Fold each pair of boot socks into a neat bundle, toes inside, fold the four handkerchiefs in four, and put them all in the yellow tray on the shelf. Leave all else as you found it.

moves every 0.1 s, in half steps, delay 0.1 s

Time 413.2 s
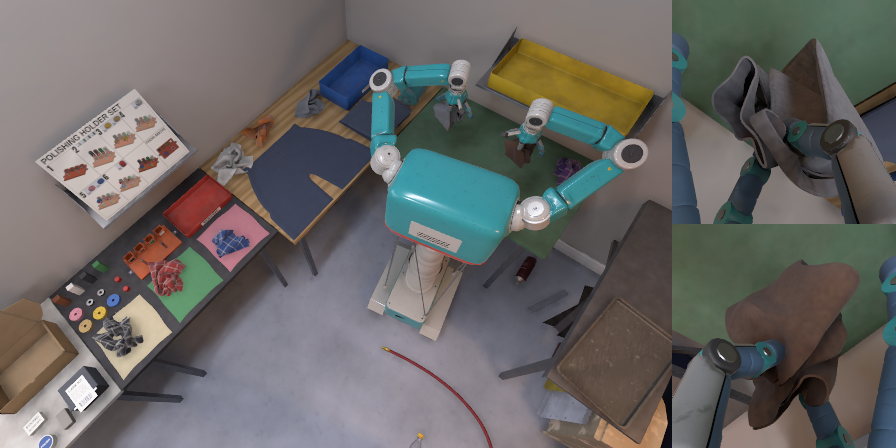C563 R659793475513598516565479573007t500492622i575500622m500512623r425500622e712755429 L602793524515598516435522427002t500506622i575500622m500490622r416500618e530768537

R499460498e500462500 L499458498e500462500
R499456498e500460500 L499456498e500462500
R497452499e498458501 L499452498e502458499
R499454498e498460501 L499454498e499458498
R499458498e500464500 L499458498e500462500
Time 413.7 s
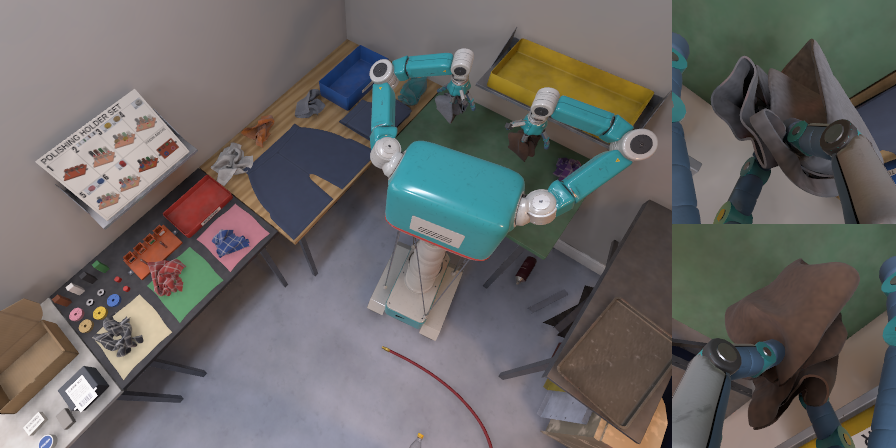C563 R659783475513598516565479573007t500492622i575500622m500512623r425500622e712744429 L602782525515598516435522427002t500506622i575500622m500490622r416500618e531757537

R499458498e501464502 L499458498e500464500
R499456498e501462502 L499456498e500462500
R499454498e500460500 L499454498e500458500
R499456498e500462500 L499456498e500460500
R499460498e501464502 L499460498e500464500
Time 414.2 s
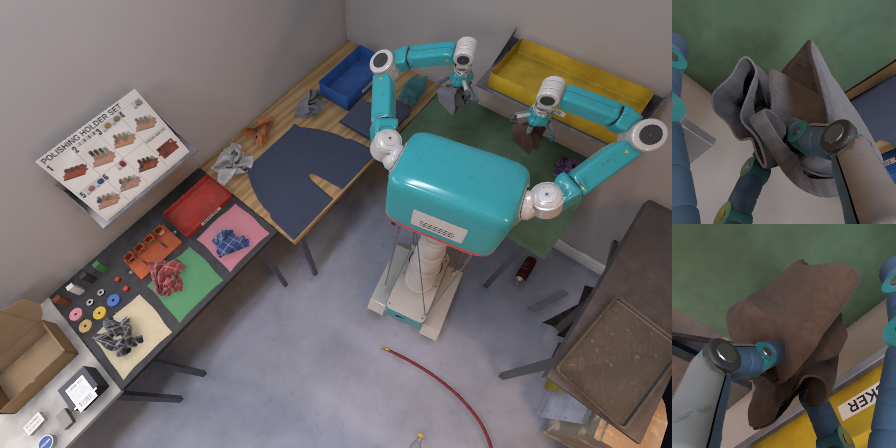C563 R659771475513598516565479573007t500492622i575500622m500512623r425500622e712733429 L602770525515598516435522427002t500506622i575500622m500490622r416500618e531746536

R499456498e501462502 L499456498e502462499
R499454498e500460500 L499454498e502460499
R499458498e501462502 L499458498e500462500
R499456498e501462502 L498456496e500462500
R499458498e501462502 L499458498e500462500
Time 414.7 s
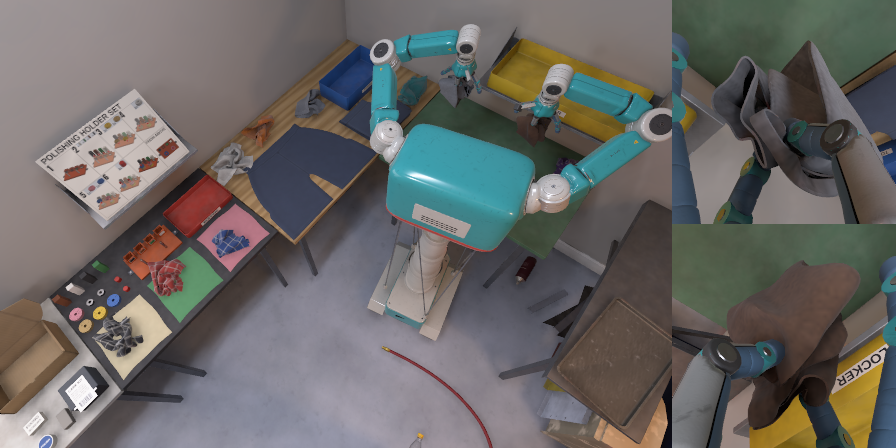C563 R659760475513598516565479573007t500492622i575500622m500512623r425500622e712723429 L602759525515598516435522427002t500506622i575500622m500490622r416500618e531736536

R499456498e501462502 L499456498e502462499
R499456498e501462502 L499458498e503462501
R499456498e501462502 L499454498e500460500
R498458496e501462502 L499456498e500462500
R498462496e502466504 L499460498e501464502
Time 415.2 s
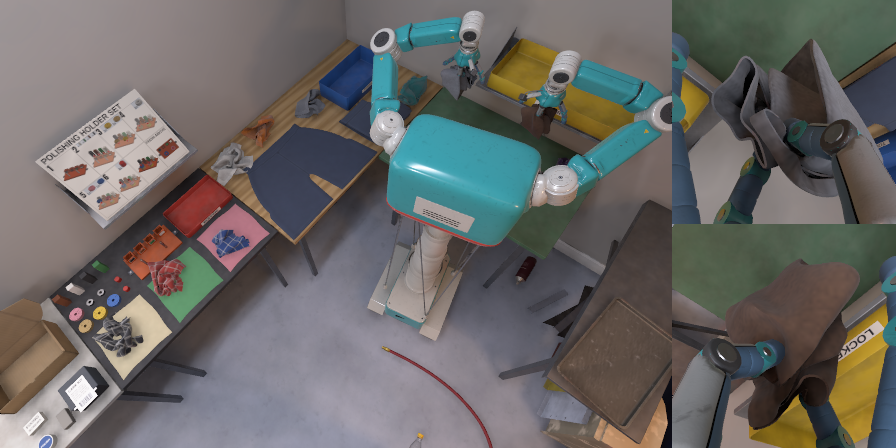C563 R659749475513598516565479573007t500492622i575500622m500512623r425500622e712713430 L602748525515598516435522427002t500506622i575500622m500490622r416500618e531725537

R499468498e502468504 L499470498e499468503
R499476498e502478504 L499476498e498478501
R499484498e501490502 L496484497
hold
R499494498 L499494498
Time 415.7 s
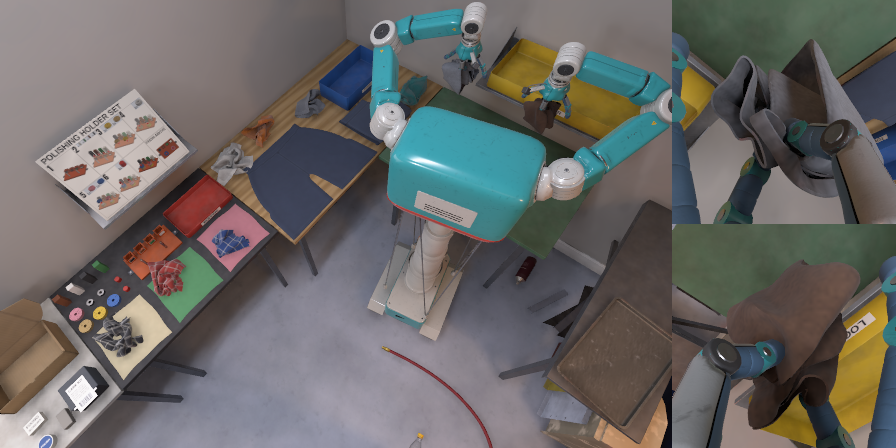C563 R659743475513598516565479573007t500492622i575500622m500512623r425500622e712706430 L602742525515598516435522427002t500506622i575500622m500490622r416500618e531718537

hold
hold
hold
hold
hold
hold
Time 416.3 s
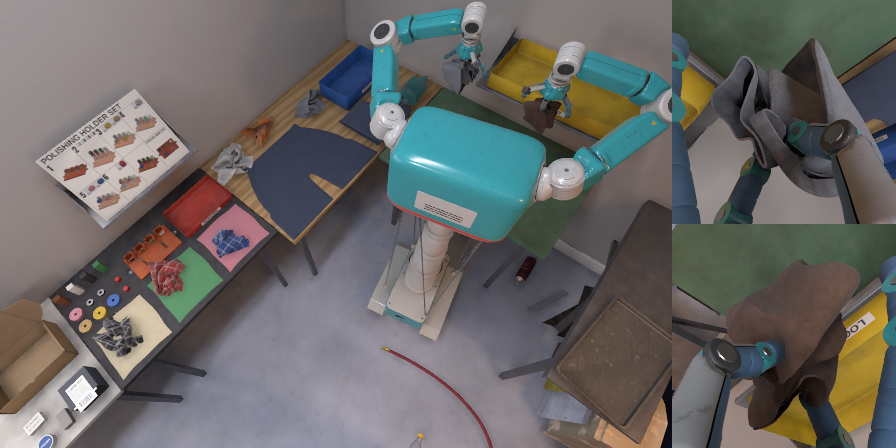C563 R659743475513598516565479573007t500492622i575500622m500512623r425500622e712706430 L602742525515598516435522427002t500506622i575500622m500490622r416500618e531718537

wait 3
B500500499
B500500490
B500500474
B500500456
L502496495 B500498443
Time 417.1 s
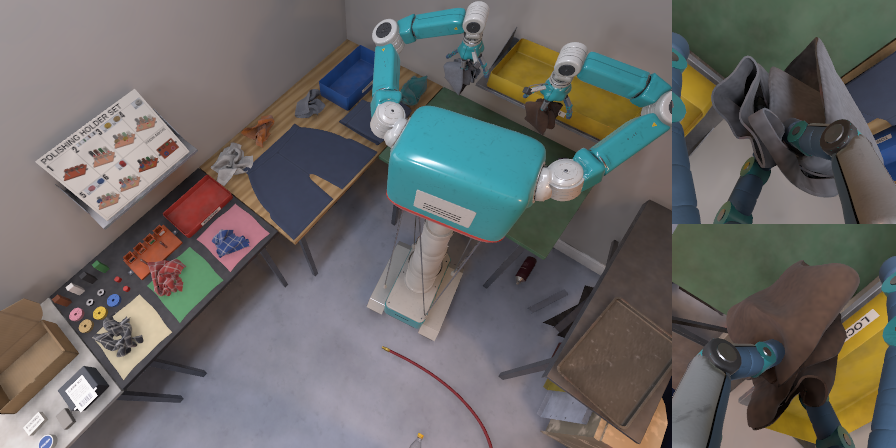C563 R660743473514598515567479571007t500492622i575500622m500512623r425500622e712706427 L605742525515598516433522429002t500506622i575500622m500490622r416500618e534718539

R503498496 B500497438
R502498499 L503498501 B500495438
B500493445
B500491460
B500489479
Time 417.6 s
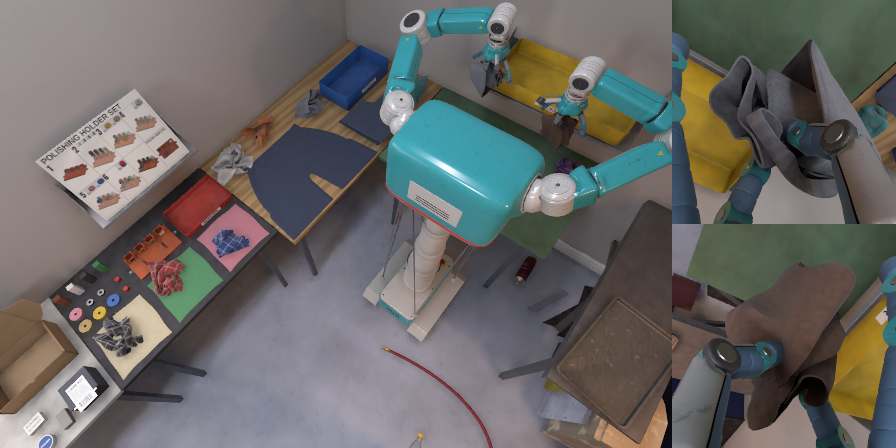C563 R668743456517598512581479555007t500492622i575500622m500512623r425500622e709706400 L625742518518598512420522445002t500506622i575500622m500490622r416500618e560718548

hold
R496496502 L494498501
R495496498 L494496496500500500500
hold
hold
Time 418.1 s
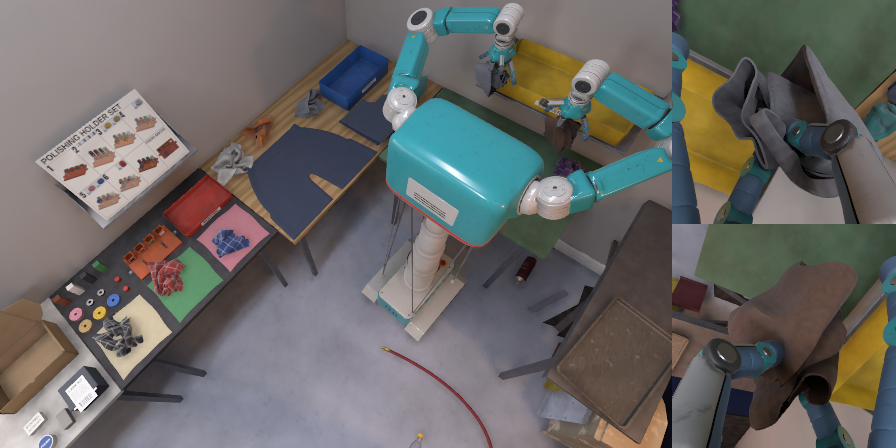C563 R669743454517598511583479552007t500492622i575500622m500512623r425500622e708706396 L628742517519598511418522448002t500506622i575500622m500490622r416500618e564718549

L500498500
hold
hold
B500500500
hold
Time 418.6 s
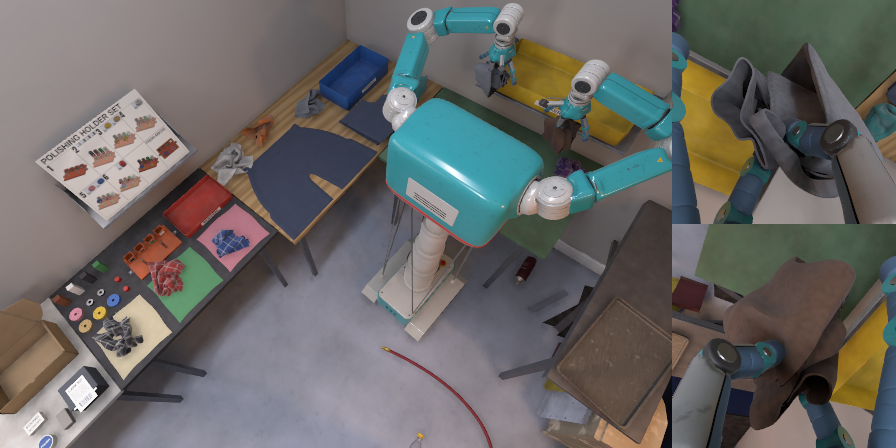C563 R669743454517598511583479552007t500492622i575500622m500512623r425500622e708706396 L628742517518598511418522448002t500506622i575500622m500490622r416500618e564718549

R502498499 L502498499
R505496502e499494494 L504498500e497490499
R515496508501498497500e497486486 L511496504502498499500e496484497
R526494512503496496500e499488485 L514494506503496496500e500484496
R535494516504496496500e503500487 L522496509504496496500e504482494
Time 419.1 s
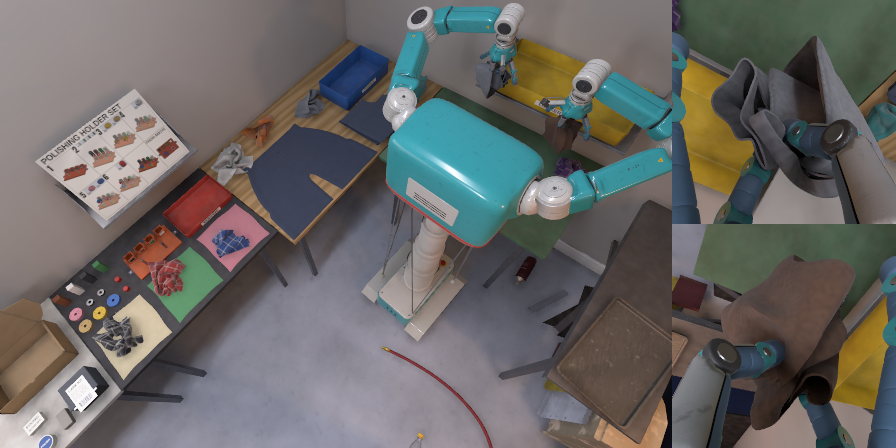C563 R671743455518598512582479553007t500492622i575500622m500512623r425500622e707704395 L630742518518598512418522447002t500506622i575500622m500490622r416500618e563716548

R545496522504496496500 L530496514504496496500e504476491
R551496526504496496500 L536496518505494493500e511482490
R553494529505494493500 L537494520505494493500e513490491
R551494530505494493500 L536496518505494493500
R550496528505494493500 L534496519506494495500
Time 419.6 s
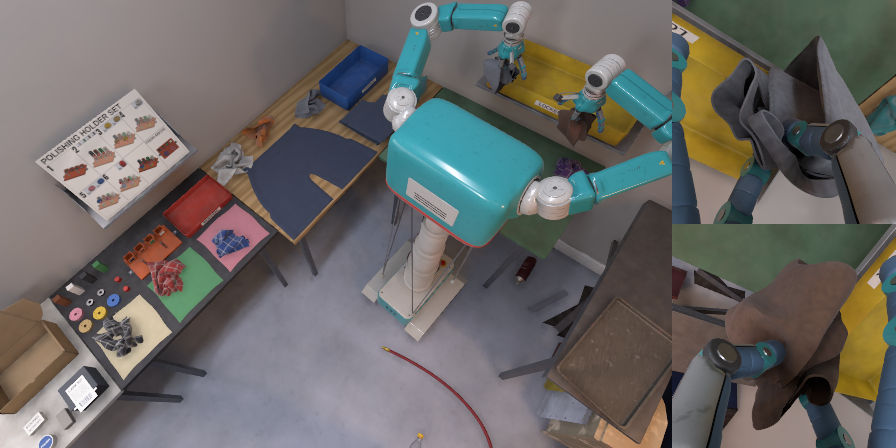C563 R683742462522596516579473556007t500492622i575500622m500512623r425500622e709706392 L638742522522596516422528444002t500506622i575500622m500490622r416500618e566712546

R551496530505494493500 L535496520504494496500
R551496530505494493500 L536498522504494494500
R549496531504494494500m500465471 L536498522505494493500
R547496532504494496500 L534496523506494495500
R547496535506494495500 L534496523506494495500
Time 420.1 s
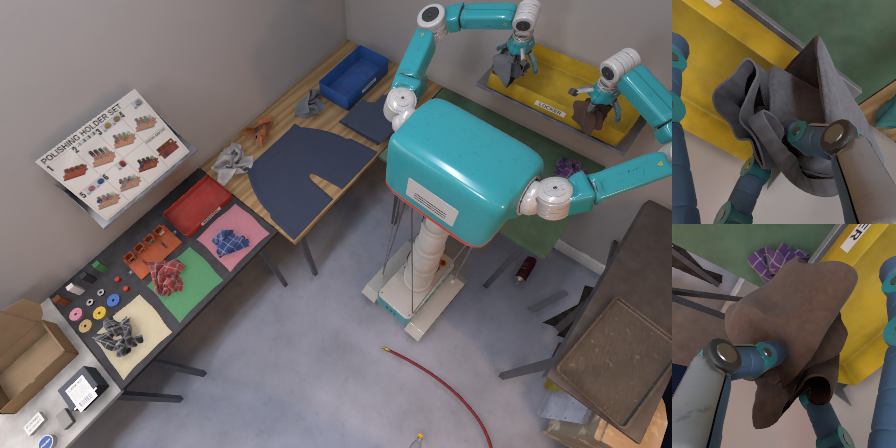C563 R698742470526594521574466559007t500492622i575500622m500512623r425500622e710709393 L648742528526594521427534441002t500506622i575500622m500490622r416500618e571712544

R547496535505494493500 L534498523505494493500
R545496536505494493500 L533498526505494493500
R543496537505494493500e498502514 L532496529505494493500
R543496537505494493500 L534496528506496495500
R543496537505494493500 L533496526506496495500
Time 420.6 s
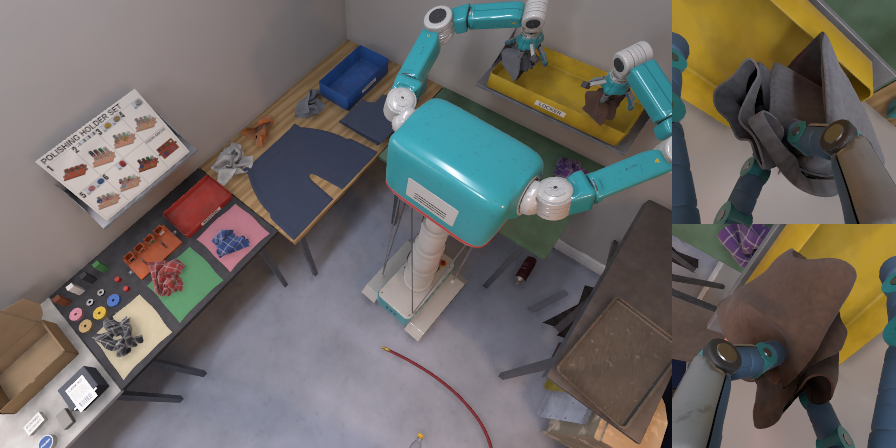C563 R711741480529592527568460561007t500492622i575500622m500512623r425500622e710711397 L658741536530591527432540439002t500505622i575500622m500490622r416500618e576712541

R542498539506494495500 L532498529505494493500
R541498542506496495500 L533498530505494493500
R542498544507496492500 L532500533506494495500
R543500545507494492500 L535502534506496495500
R545502545508494494500 L536504536508496494500
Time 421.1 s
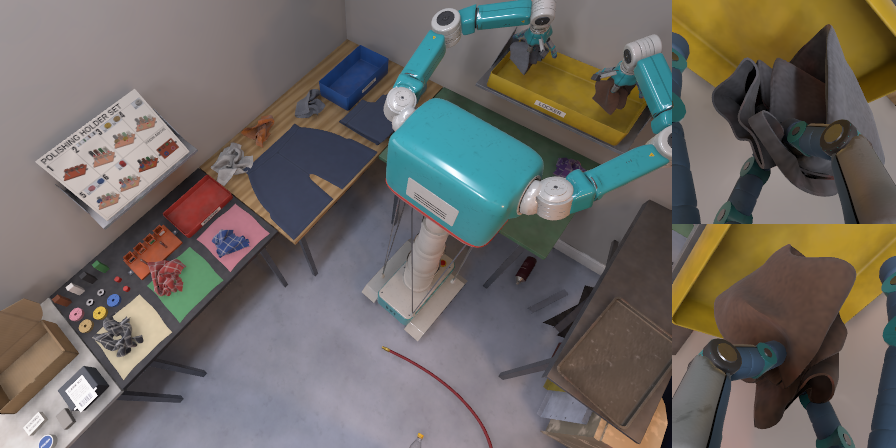C563 R723742492533589533563454562007t500492621i575500622m500512624r425500622e708713404 L668742544533588533437547437002t500505622i575500622m500490622r416500618e582713538

R542504544506496495500 L536504536508494494500
R541506542505496493500 L533506535506494495500m500532473
R539508541507494492500 L532508533506496495500
R535510538508494494500 L530510532506496495500
R531512534506496495500 L526512529506496495500
